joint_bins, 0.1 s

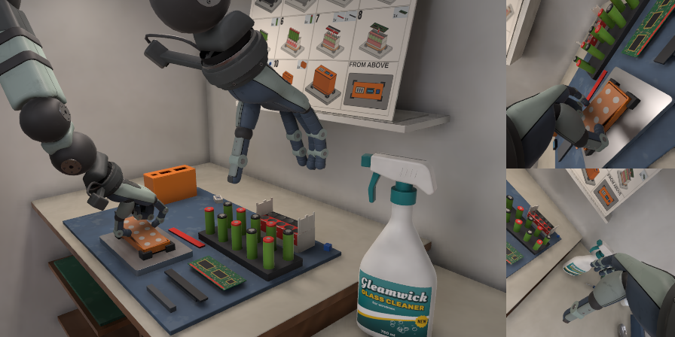R joints 164 -14 -44 113 -45 -20 -2, 473 -308 246, 0 0 -100, 100 0 0, 81, tips 13 -10 103, 18 89 104, 3 90 105, -11 90 102. L joints 140 -9 44 124 49 11 31, 445 55 43, 3 13 -99, -100 -5 -4, 26, tips 13 -13 91, 13 -65 91, 5 -38 53, -8 -36 47. Torso joints 711. Base. Camera 192 -672 378, 55 79 -28, 81 -58 -2

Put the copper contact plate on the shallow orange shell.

128 128 128 128 128 128 128 255 128 128 128 128 128 128 128 128 128 128 128 128 127 127 128 126 128 127 128 35 128 128 128 128 128 128 128 128 128 128 128 128 128 128 128 128
